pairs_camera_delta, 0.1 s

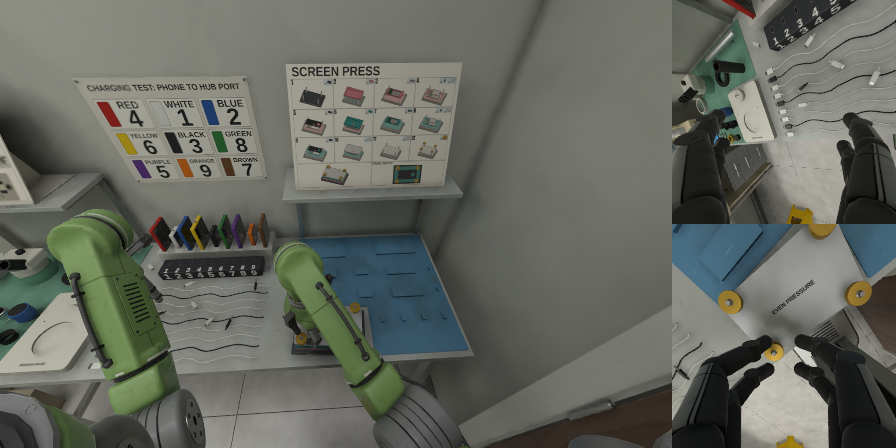R -68 261 613, 0 74 67, 79 41 -45, 24, tips 18 -20 147, 18 20 147, -18 19 147, -18 -20 147. L -489 148 569, -46 49 74, 81 57 13, 126, tips 18 74 147, 18 -74 146, -18 -74 146, -18 74 147. Base. Camera 717, 0 -74 -67

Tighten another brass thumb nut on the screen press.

R: position x=-11 y=+4 z=+0 rotation rx=-0.1 ry=-14.1 rz=-12.8 grip=-1 thumb thumb_x=+0 thumb_y=+1 thumb_z=+0 index index_x=+0 index_y=+0 index_z=+0 middle middle_x=+0 middle_y=+0 middle_z=+0 ring ring_x=+0 ring_y=+0 ring_z=+0 | L: rotation rx=+0.1 ry=+0.0 rz=+0.0 thumb thumb_x=+0 thumb_y=+0 thumb_z=+0 index index_x=+0 index_y=+0 index_z=+0 middle middle_x=+0 middle_y=+0 middle_z=+0 ring ring_x=+0 ring_y=+0 ring_z=+0 | base forward=+0 left=+0 turn_left=+0.0
